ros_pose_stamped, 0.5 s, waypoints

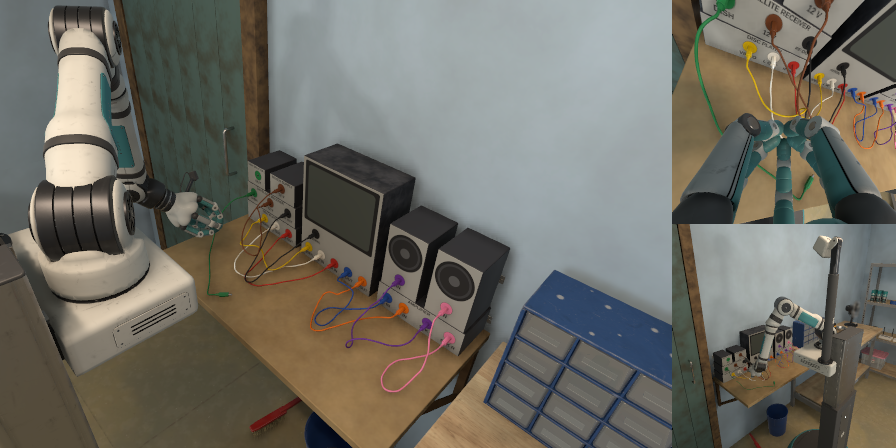R 464 316 136, 72 -30 -63, -55 -80 -24, 9, tips 0 -14 145, 11 -4 145, 7 10 144, -7 10 144, -12 -4 144. Base. Camera -96 -623 853, 63 55 -55, 69 -72 7
pose: {position: {x: 0.4637, y: 0.3163, z: 0.1358}, orientation: {x: 0.847, y: -0.314, z: 0.429, w: 0.017}}
gripper: {position: 0.0091}
thumb: {thumb_x: 0.0000, thumb_y: -0.0136, thumb_z: 0.1450}
index: {index_x: 0.0109, index_y: -0.0040, index_z: 0.1445}
middle: {middle_x: 0.0070, middle_y: 0.0097, middle_z: 0.1444}
ring: {ring_x: -0.0073, ring_y: 0.0097, ring_z: 0.1444}
little: {little_x: -0.0118, little_y: -0.0041, little_z: 0.1441}
base: {forward: 0.0000, left: 0.0000, turn_left: 0.000}

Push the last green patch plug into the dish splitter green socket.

pose: {position: {x: 0.3570, y: 0.2245, z: 0.0666}, orientation: {x: 0.800, y: -0.452, z: 0.386, w: 0.079}}
gripper: {position: 0.0154}
thumb: {thumb_x: 0.0000, thumb_y: -0.0152, thumb_z: 0.1457}
index: {index_x: 0.0153, index_y: -0.0051, index_z: 0.1469}
middle: {middle_x: 0.0092, middle_y: 0.0129, middle_z: 0.1466}
ring: {ring_x: -0.0095, ring_y: 0.0130, ring_z: 0.1467}
little: {little_x: -0.0153, little_y: -0.0051, little_z: 0.1464}
base: {forward: 0.0002, left: 0.0000, turn_left: 0.000}
